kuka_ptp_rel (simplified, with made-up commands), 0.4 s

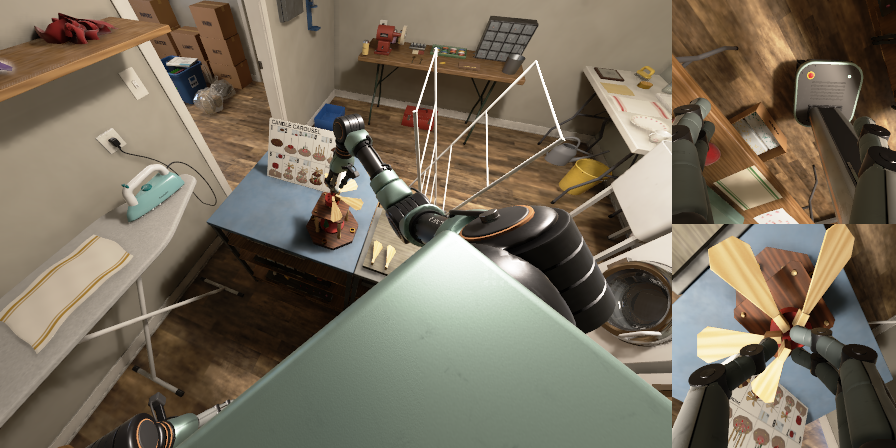R joints 32 26 72 29 -103 -94, 572 -410 1081, 6 10 -99, 3 99 10, 11, tips 0 -14 145, 12 14 147, -12 14 147. L joints -36 5 138 2 -102 92, 226 256 1011, 0 4 -100, -3 -100 -4, 126, tips 0 75 145, 12 -74 147, -12 -74 147. Torso joints 934. Base. Camera 111 -44 1684, 45 -35 -82, -61 -79 0

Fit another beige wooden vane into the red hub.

R: PTP_REL {A1 -17.11, A2 7.29, A3 17.44, A4 7.57, A5 -1.73, A6 16.05}
R: GRIP(13.8)
L: PTP_REL {A1 0.21, A2 0.19, A3 -0.17, A4 0.19, A5 -0.08, A6 0.14}
